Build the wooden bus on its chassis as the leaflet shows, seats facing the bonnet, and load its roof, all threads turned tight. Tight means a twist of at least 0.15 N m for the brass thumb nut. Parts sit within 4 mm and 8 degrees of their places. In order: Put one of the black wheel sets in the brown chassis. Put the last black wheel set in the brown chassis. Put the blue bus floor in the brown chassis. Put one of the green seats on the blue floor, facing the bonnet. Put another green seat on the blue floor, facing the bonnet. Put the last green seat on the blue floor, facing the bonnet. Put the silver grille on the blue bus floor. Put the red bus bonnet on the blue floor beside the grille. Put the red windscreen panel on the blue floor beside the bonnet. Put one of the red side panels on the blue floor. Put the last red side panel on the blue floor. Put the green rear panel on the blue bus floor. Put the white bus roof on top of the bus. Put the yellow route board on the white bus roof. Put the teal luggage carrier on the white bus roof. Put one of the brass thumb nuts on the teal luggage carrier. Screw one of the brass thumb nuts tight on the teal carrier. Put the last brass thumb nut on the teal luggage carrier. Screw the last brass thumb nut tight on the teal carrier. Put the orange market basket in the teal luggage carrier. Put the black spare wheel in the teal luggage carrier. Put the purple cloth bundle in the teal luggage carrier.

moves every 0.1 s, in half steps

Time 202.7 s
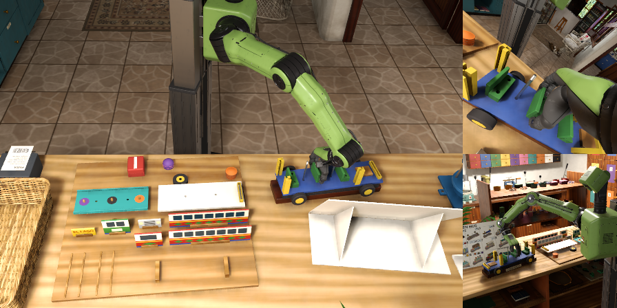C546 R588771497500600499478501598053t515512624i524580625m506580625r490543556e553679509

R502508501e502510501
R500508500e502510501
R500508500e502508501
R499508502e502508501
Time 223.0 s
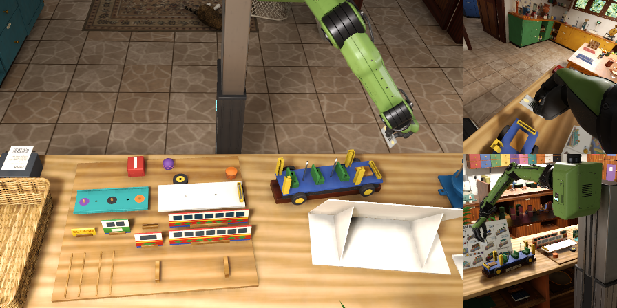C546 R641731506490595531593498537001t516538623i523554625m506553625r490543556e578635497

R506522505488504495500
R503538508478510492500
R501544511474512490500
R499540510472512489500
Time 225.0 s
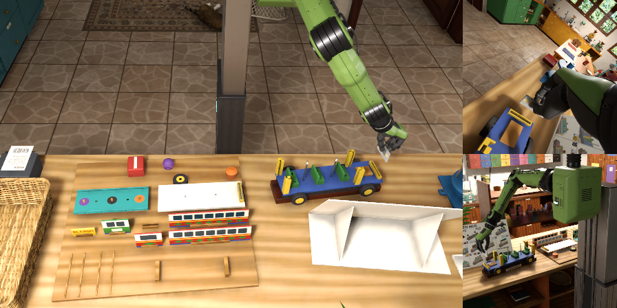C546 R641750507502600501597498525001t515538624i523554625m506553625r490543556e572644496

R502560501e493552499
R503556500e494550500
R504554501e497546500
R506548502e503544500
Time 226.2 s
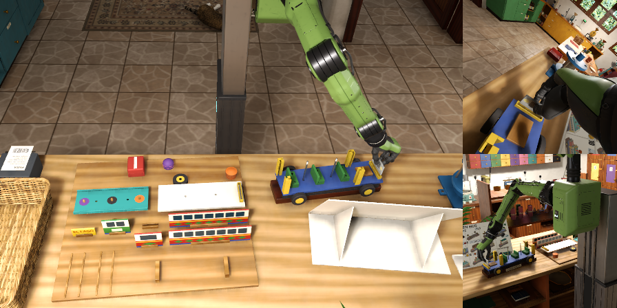C546 R641764507501600501597499524001t515538624i523554625m506553625r490543556e572660496

hold
R499500502
hold
hold
R500500500499500502500
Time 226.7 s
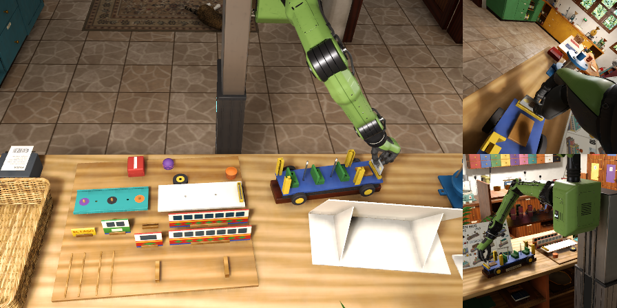C546 R640765508500600501597499524001t515538624i523554625m506553625r490543556e573659496

hold
R502498501
Rt500509497m500496498
R500500500
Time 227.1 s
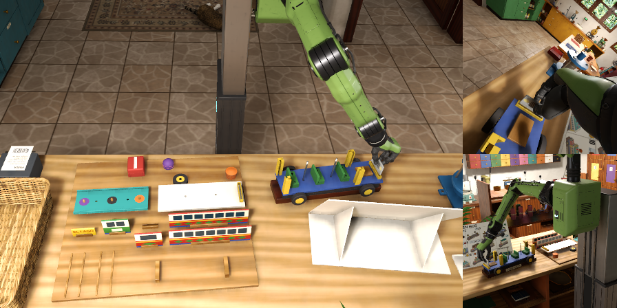C546 R641765508500600501597500524001t515538624i523554625m506553625r490543556e574659496

hold
R500500500
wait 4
R502500501498500499500
R502500501498502499500
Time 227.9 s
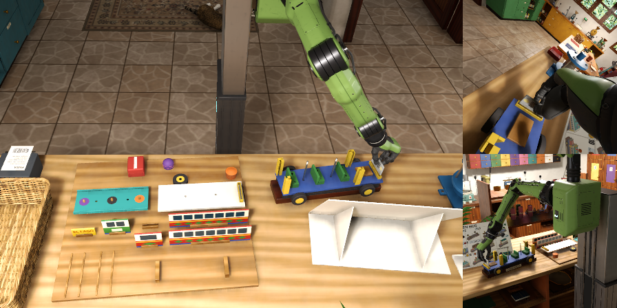C546 R641765507500600500597500524001t515538624i523554625m506553625r490543556e573659496

hold
hold
R499502502501500498500
R497502500
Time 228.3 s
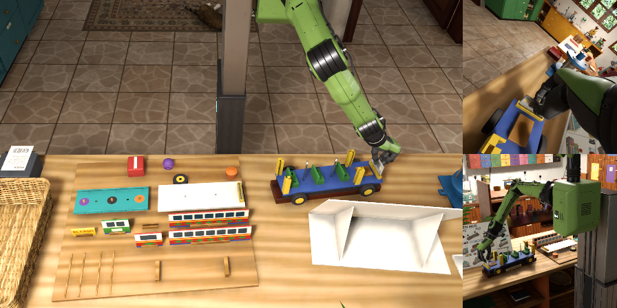C546 R641765508501600501597499523001t515538624i523554625m506553625r490543556e573660496

hold
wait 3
R500500500
R500504500
R500506500
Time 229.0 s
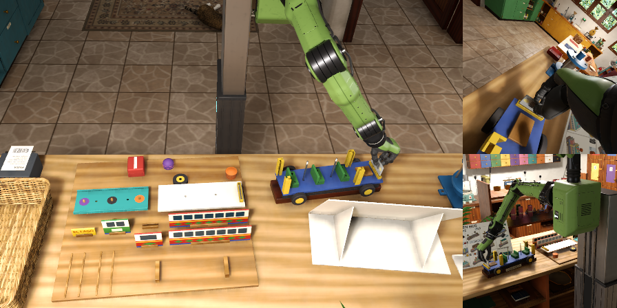C546 R640766507501600501597499523001t515538624i523554625m506553625r490543556e572660496

R500508500
R500508500
R500508503
R500508503
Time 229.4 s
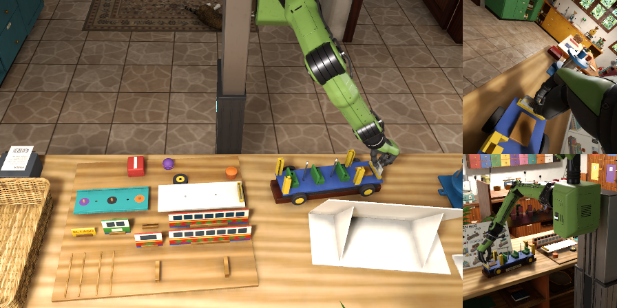C546 R640767508501600501597499523001t515538624i523554625m506553625r490543556e572662496

R500508500
R500506500
R500504500
hold
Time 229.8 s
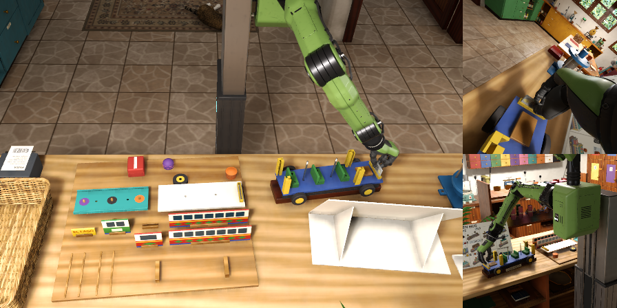C546 R640769508501600501597499523001t515538624i523554625m506553625r490543556e572663496

R500502500
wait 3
Rt501507498m500496498
Rt500503499i500498499m500499499
Rt500499500i500501500m500501500
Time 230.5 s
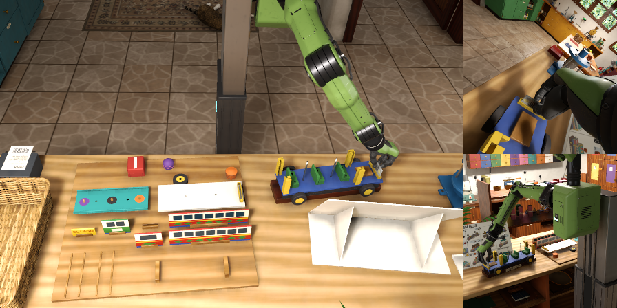C546 R640769507501600501597499523002t515537624i524554625m506554625r490543556e572664496

Rt500498500i500502500m500502500
Rt500497500i500503500m500503500
Rt500496500i500504500m500504500
Rt500496500i500506500m500506500r500498504
Rm500505500r500497506
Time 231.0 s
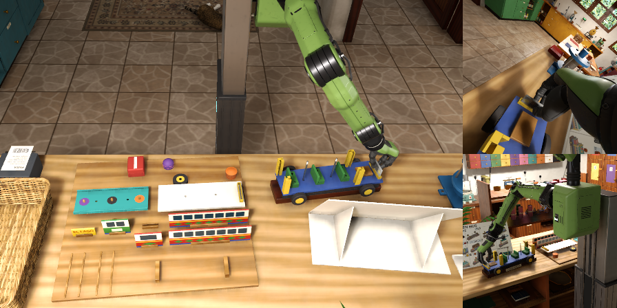C546 R640769507501600501597499523011t515533624i524559625m506559625r490543557e572664496

Rr500497507
Rr500499506
hold
hold
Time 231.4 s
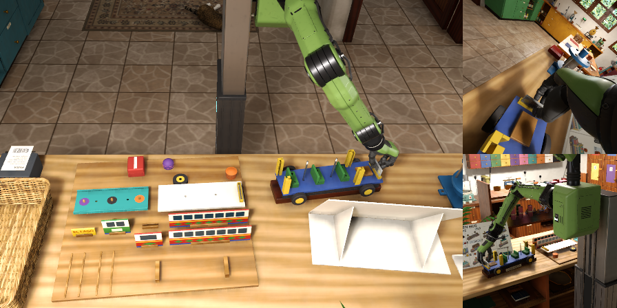C546 R640769507501600501597499523015t515532624i524562625m506562625r490540564e572664496

R499496502r500500501
R499484502e496488499
R500468500e496472499
R500454500e500458500
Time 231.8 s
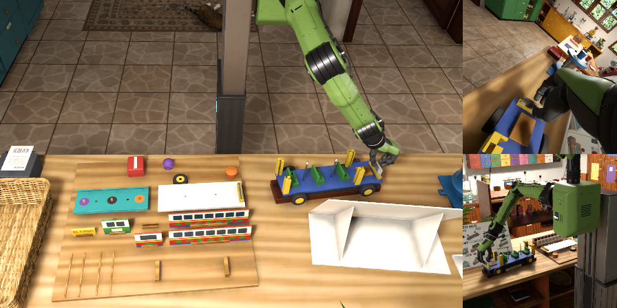C546 R641766507501600501597499523015t515532624i524562625m506562625r490540566e572661496

R499444502e503452500
R499442502e503452500
R497446500e500454500
R494448500498502499500e498456499
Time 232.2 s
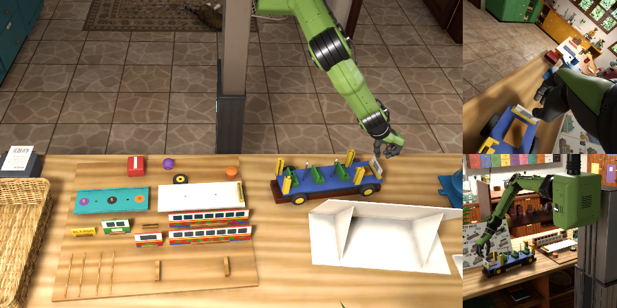C546 R641756508501600501597499523015t515532624i524562625m506562625r490540566e573650496

R494456500e494460500
R496470502e493470499
hold
R500500500
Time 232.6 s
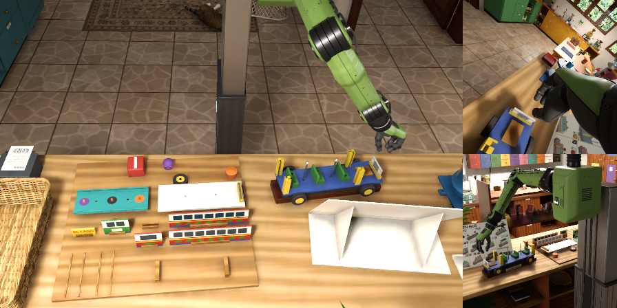C546 R640749508502600501597498523015t515532624i524562625m506562625r490540566e572644496

hold
hold
hold
R497496500502492501500t500491500i500509500m500509500
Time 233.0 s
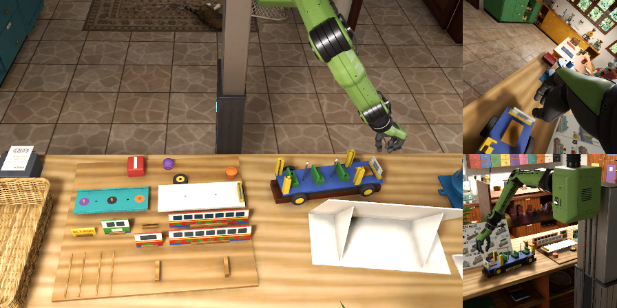C546 R641749507502600501597498523015t515532624i524562625m506562625r490540566e572644496

R494496498503482503500t500483500i500517500m500517500
R486498495503466503500t500476500i500522500m500523500
R473500495505456504500t500479500i500520500m500520500
R457498500513454503500i500513500
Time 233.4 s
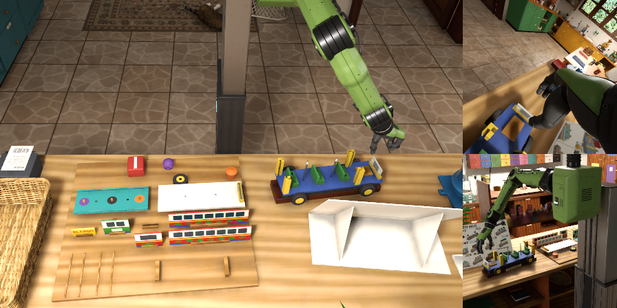C546 R637749507499600503590499544060t515509624i524584625m506585625r490540566e574643496

R445494511522460506500t500494500
R436490521533476511500
R431488530541494517500
R430486534545508521500
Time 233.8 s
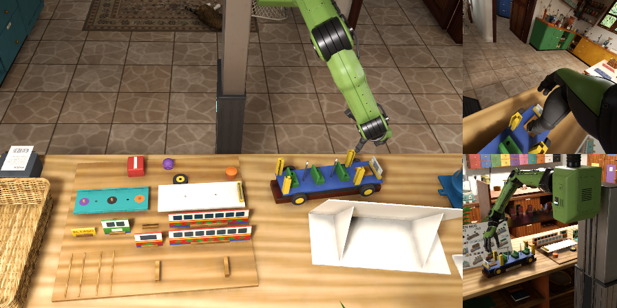C546 R624747511490596525581493559072t515503624i524590625m506590625r490540566e572644496

R436486534545514524500
R447486528537514522500
R462490520525510517500
R479494511513504509500
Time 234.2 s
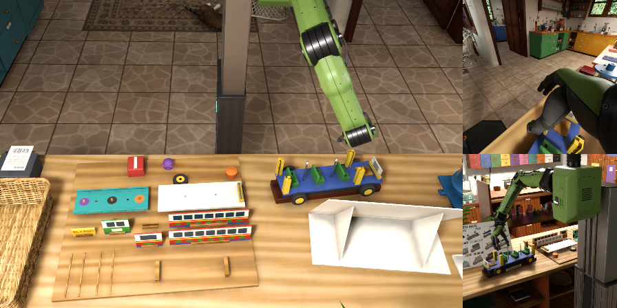C546 R613744517481585548586491550072t515503624i524590625m506590625r490540566e566648496

hold
R502498501502500501500
hold
hold
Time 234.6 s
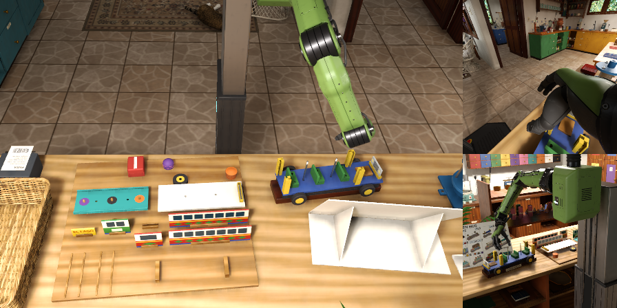C546 R612743518479583552587492548072t515503624i524590625m506590625r490540566e566648496

R500500500
B497500499
B491500499
B483500499
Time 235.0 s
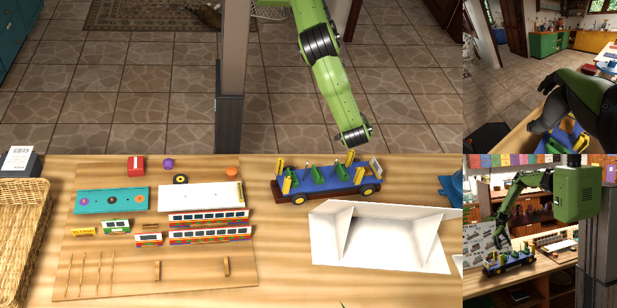C546 R610744518479583552587492548072t515503624i524590625m506590625r490540566e564648496

B477500499
B470500498
B464500498
B458500498
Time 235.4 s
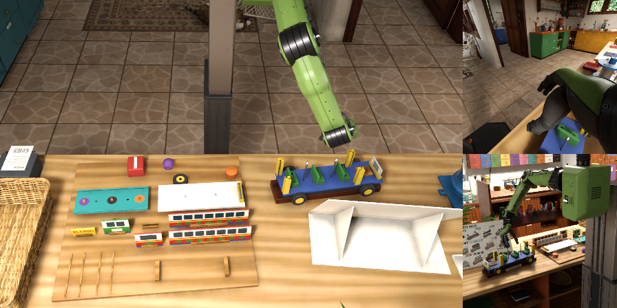C546 R596744517479583552587492548072t515503624i524590625m506590625r490540566e552648495

B453500498
B448500497
R497500500 B443500497
B438500497
